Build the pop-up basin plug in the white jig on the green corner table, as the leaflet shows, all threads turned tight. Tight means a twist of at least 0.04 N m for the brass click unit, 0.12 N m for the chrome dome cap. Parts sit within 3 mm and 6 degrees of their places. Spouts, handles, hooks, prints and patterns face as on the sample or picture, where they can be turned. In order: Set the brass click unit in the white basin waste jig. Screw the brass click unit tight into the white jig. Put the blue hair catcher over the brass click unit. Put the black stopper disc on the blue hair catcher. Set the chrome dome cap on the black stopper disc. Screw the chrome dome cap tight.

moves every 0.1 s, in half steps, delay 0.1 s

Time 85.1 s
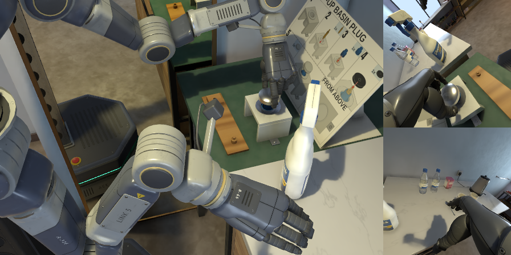C546 R528648340527593525589486457096t515488623i521606624m504606625r487607622l472604602e452672336 L544686453500600501472499596041t515492625i515415626m506456566r490459558l478459552e468653467

L499498498499400498500m500500505l500499504
L499498498500400500500t500499500m500501504r500500502l501501504
L499498498500400500500t500499500m500500503l501501504
L499498498500400500500r500500502
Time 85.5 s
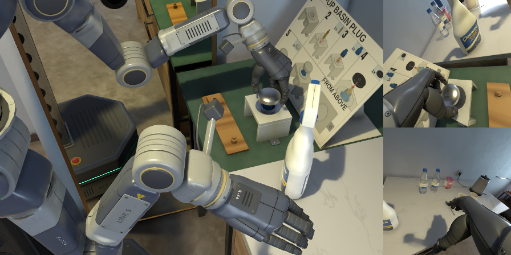C546 R528648340527593525589486457096t515488623i521606624m504606625r487607622l472604602e452672336 L544686453500600500414500551042t515492624i515415625m506456573r490460562l478460557e454666459

L499500498500402500500r500500502
L499500498500402500500r500500502
L499500498500400500500r500500502
L498498501500398500500
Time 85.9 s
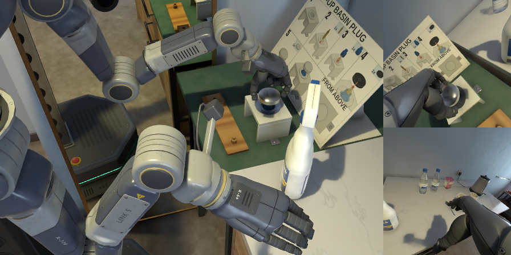C546 R528648340527593525589486457096t515488623i521606624m504606625r487607622l472604602e452672336 L544686453500600500402500478041t515492624i515415625m506456574r490460565l478461559e449669451

L498498501501400502500
L500498500501400502500
L499500498501402502500t500497500i500504500
L497498499500412500500t500496500i500505500
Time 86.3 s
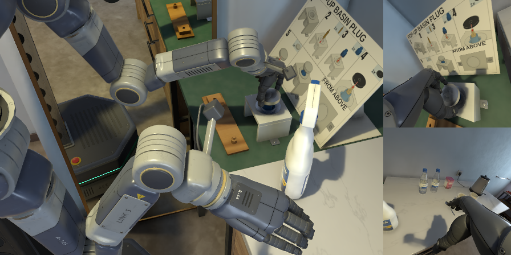C546 R528648340527593525589486457096t515488623i521606624m504606625r487607622l472604602e452672336 L544686453500600500444500417041t515492624i515415625m506456574r490460566l478461560e458666445

L497496499500430500500t500496500
Lt500496500i500505500
L497498499500504500500t500499500i500503500
L497500502500540500500t501493499i501508499m500500498r500500498l500500499e476516522
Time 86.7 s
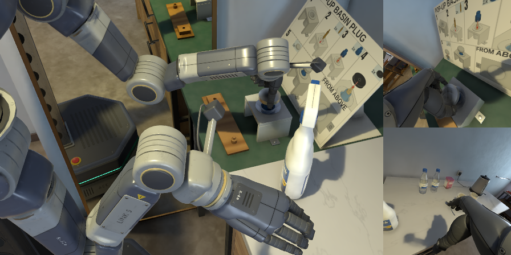C546 R528648340527593525589486457096t515488623i521606624m504606625r487607622l472604602e452672336 L544686453500600500490500400036t515488624i515419626m506456574r490460566l478461560e468660440

L498500501500568500500t500488499i501514499m500500497r500500497l501500497
L497500499500588500500t500485498i501514498m500500497
L497500499500602500500t500483498i501516498m500500497r500500497l501499497
L497500499500608500500m500500497r500500497l501499497
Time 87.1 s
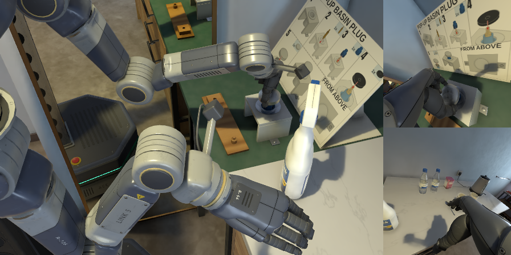C546 R528648340527593525589486457096t515488623i521606624m504606625r487607622l472604602e452672336 L544686453500600500447500415034t515487624i515421625m506456572r490460563l479461557e459666445

L497500499500608500500m500500497
L497500499500608500500m500500497r500500497l500500498
L497500499499610498500
L497500499499610498500i502517497m500500497r500499497l500500498
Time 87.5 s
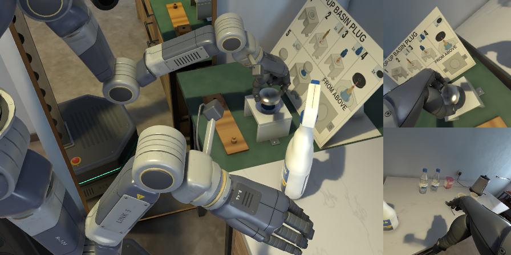C546 R528648340527593525589486457096t515488623i521606624m504606625r487607622l472604602e452672336 L544686453499600501402499480033t515487624i514421625m506456568r490460560l479460554e449669451

L498500501498608501500
L498500501498608501500m500500497l500499498
L497498499498610501500
L497498499498610501500i502516498m500499498r500499499l500499499
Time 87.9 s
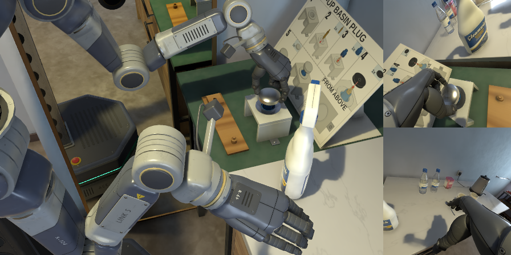C546 R528648340527593525589486457096t515488623i521606624m504606625r487607622l472604602e452672336 L544687453500600501419499558033t515487624i515422625m506456565r490459557l479460552e456664460

L498498501498610501500
L497498499500608500500
L497498499500606500500t499484498r499499499l500499499
L497498499498596501500
